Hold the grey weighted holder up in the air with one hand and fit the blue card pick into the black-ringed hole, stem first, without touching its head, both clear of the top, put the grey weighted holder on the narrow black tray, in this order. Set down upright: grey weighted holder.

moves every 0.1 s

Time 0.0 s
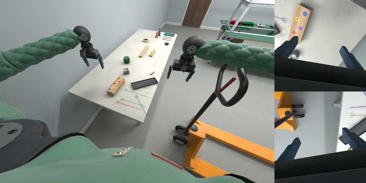C551 R565604360500600500402500522110e673549293 L420605395500600500402500522110e325564313

R501499499 L501498499
Re498495504
Re498482503
Re496473504
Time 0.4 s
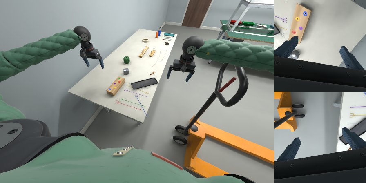C551 R565604360500600500402500522110e673545293 L420605395500600500402500522110e325564313

R500498498e497472503
Re495472504 L500498498
Re494470504
Re493469504
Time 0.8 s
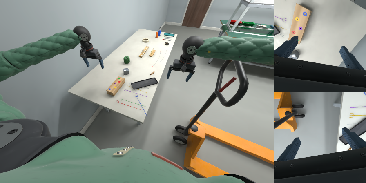C551 R565604360500600500403500522110e672532293 L420605394500600500402500522110e325564313

Re492470504
Re492471504
Re491471504
Re490470504
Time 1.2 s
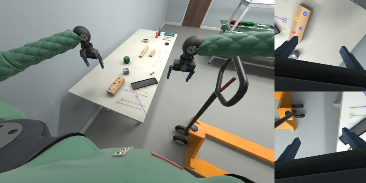C551 R565604360500600500402500522110e669519293 L420605394500600500402500522110e325564313

Re487469505
Re486469505
Re485469505 L501498499
Re484469505
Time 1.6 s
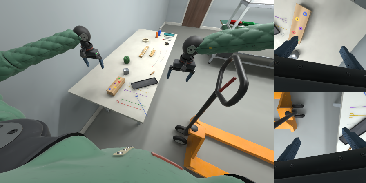C551 R565604360500600500402500522110e664506293 L420605395500600500402500522110e325564313

Re484470505
Re481470506
Re480471506
Re481475506
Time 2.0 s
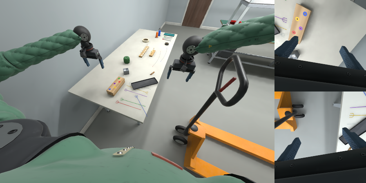C551 R565604360500600500402500522110e658492294 L420605395500600500402500522110e325564313

hold
hold
R502499499
R502499499
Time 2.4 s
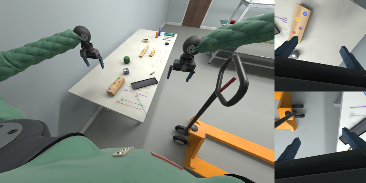C551 R566604360500600500402500522110e656488294 L420605395500600500402500522110e325564313

hold
R500499498500500500460
R496501496500499500460 L501499499500499499500
R492504494500497500460e498512511 L503501501499497498500
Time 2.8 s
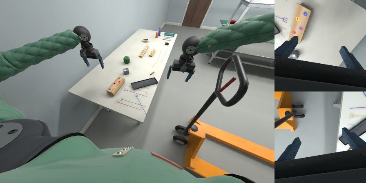C551 R564605359500600500402500521097e655489294 L420605395501600499402501521110e325564313

R484511491500494500460e501527518 L505504503497494497500
R476518487500491500460e502538524 L508506506495492495500
R467524483500489500460e493534531 L510509508493490493500
R462526481501487500467e481524535 L511511509492488492500
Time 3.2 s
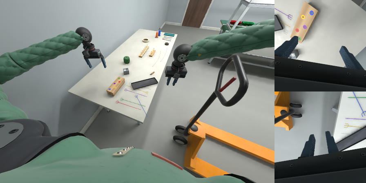C551 R553613354500600500400500508018e655500302 L423609398509599492401510508110e326567315

R459526479501486500500e473515537 L511511509492487492500
R460525479500486501500e469513536 L510510509492487492500
R460526479500487501500 L511510509493487492500
R461527479500487500500 L513510510493487491500
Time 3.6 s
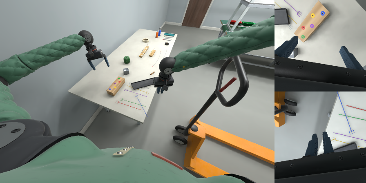C551 R536624346500600500401500488014e643504316 L428614402524596484403522488110e330570318

R461527479500486500500 L513510510492487491500
R462527480500486501500e462520534 L512510511492487492500
R462528480501487501500 L512510511492487492500
R463529481501487500500 L512510510493487492500
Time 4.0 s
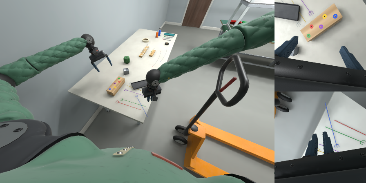C551 R520637337500600500405501468014e627512330 L433619407539590478411530466110e332575320

R471531485500490500500 L511508509493488492500
R482533489500494501500 L509507508494489493500
R492528494500497501500e486525513 L508505506496492495500
R498519497e491516508 L506502504498495497500
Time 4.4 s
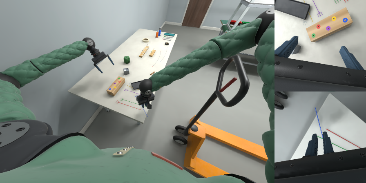C551 R513649334500600500408500460014e617522338 L437622411549584477419535452110e334579321

R501509499 L503499501499497498500
L501499499
hold
hold
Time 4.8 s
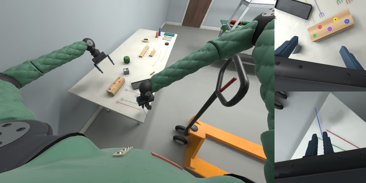C551 R513651334500600500408500460014e616524339 L437622411551583478421535450110e334579321

hold
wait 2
R502498498 L502497498
hold
R501498498
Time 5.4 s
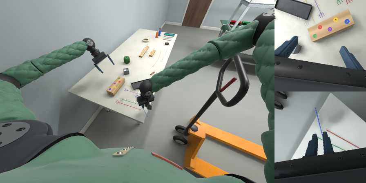C551 R513651334500600500408500461014e616524339 L437622411551583478421535450110e334579321

hold
hold
R500503499
R500509498
R501516497
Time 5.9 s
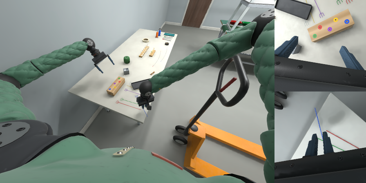C551 R513653334500600500408500460014e616525340 L437622411551583478421535450110e334579321

R501520498
R500518498
R500513498
hold
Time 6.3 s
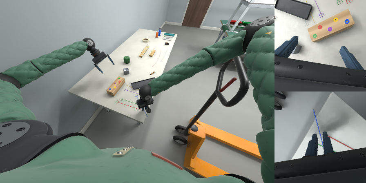C551 R513660333500600500408500461014e615531341 L437622411551583478421535450110e334579321

hold
hold
hold
R501500499 L501498499
R501502499
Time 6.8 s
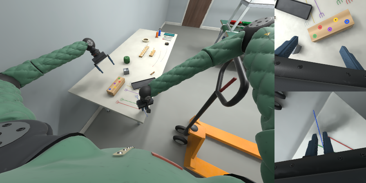C551 R513661333500600500408500461014e615532341 L437622411551583478421535451110e334579321

R501503499
R501504499
R501505499
R501505498
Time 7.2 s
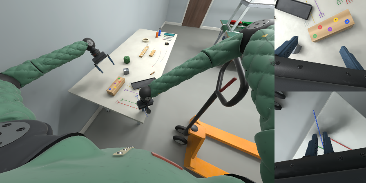C551 R513663333500600500408500461014e615534342 L437622411551583478421535451110e334579321

R501504499
R501504499
R500505499
R500505499e494503503
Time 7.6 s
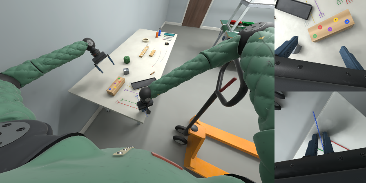C551 R513665333500600500408500460014e614535342 L437622411551583478421535451110e334579321

R501499499e498501501
Re501504500
hold
hold
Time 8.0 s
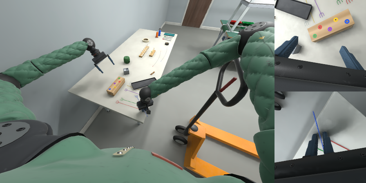C551 R513665333500600500408500461014e614535342 L437622411551583478421535450110e334579321

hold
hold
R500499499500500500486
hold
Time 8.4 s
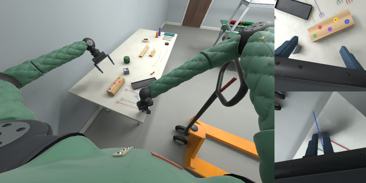C551 R513665333500600500408500461006e614535342 L437622411551583478421535451110e334579321

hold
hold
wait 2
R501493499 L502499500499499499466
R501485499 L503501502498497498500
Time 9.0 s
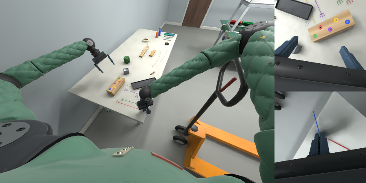C551 R513664333500600500408500461001e614535342 L437622411551583478421535450110e334579321

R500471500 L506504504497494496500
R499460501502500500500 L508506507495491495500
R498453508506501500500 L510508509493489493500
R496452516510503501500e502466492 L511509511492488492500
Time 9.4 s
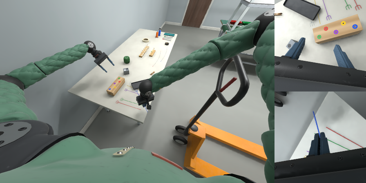C551 R512647336500600506408502462002e617524339 L441626415562576478432537437076e335582322

R494461524514505502500e496472495 L511510512492487492500
R492471529517506502500e493482499 L511509513493487492500
R492477530518506502500 L511509513493487491500
R492478530518506502500 L511510512492487491500
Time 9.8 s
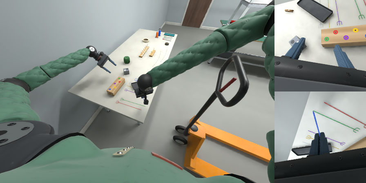C551 R509635348499596529405507471001e615514337 L445631421574565483450536421076e338587322

R492477531518506502500 L511509512492487492500
R493476531519506502500 L511509513492486492500
R493476530519506502500 L511509513493486492500
R493477529518506502500 L510510512493487492500
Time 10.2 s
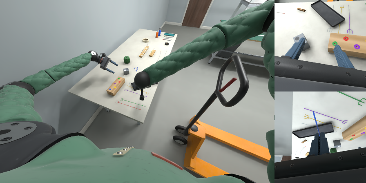C551 R505626362500585553402511482001e612512338 L449636427583554491471531409076e340593322

R492477529518506501500 L510509513493487491500
R493476529518506501500e483498506 L510509513492487491500
R493476529519506502500e482498506 L510509514492487492500
R493475530519506502500 L510510514492487492500
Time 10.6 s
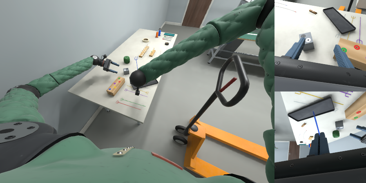C551 R503617373503571570401512492001e607509340 L453639432590544500489523403076e343599321

R493475529518506502500 L510509513493487492500
R493474529519506502500 L510510513492486491500
R494475527519506502500 L509509514492487491500e512516503
R494475527519506501500 L509509514492487492500e513517503
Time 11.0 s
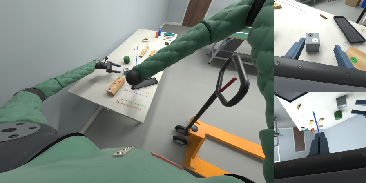C551 R499606387509548588401509505001e600509342 L457644439593532514512510401076e345605321

R494476526517505501500 L508508513493488493500e513518502
R495479521514504501500 L507508510495490494500e513518501
R497484515511504501500 L505504508496492495500e511513502
R498489509508503501500 L504502504498495497500
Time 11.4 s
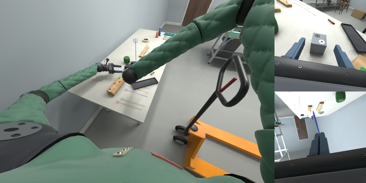C551 R497599396514531594401506513001e593509344 L460648444593526525525501403076e348610320

R499494503
L501498499500499500500
R501498499
hold
